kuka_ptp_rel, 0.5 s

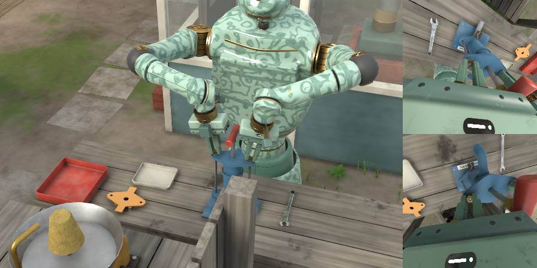R joints 115 22 -93 90 -104 97 -144, 533 -36 247, -1 21 -98, -2 98 21, 13. L joints 133 25 -117 94 145 -78 92, 531 77 248, -1 -20 -98, 23 -95 20, 13. Torso joints 222. Base. Camera 1803 386 1316, -75 -28 -60, -33 94 -2

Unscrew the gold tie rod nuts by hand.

R: PTP_REL {A1 -1.64, A2 0.24, A3 2.26, A4 0.03, A5 -2.05, A6 1.77, A7 36.76}
R: GRIP(27.7)
L: PTP_REL {A1 -6.06, A2 2.37, A3 8.93, A4 0.15, A5 -4.38, A6 -6.82, A7 -31.56}
L: GRIP(27.7)
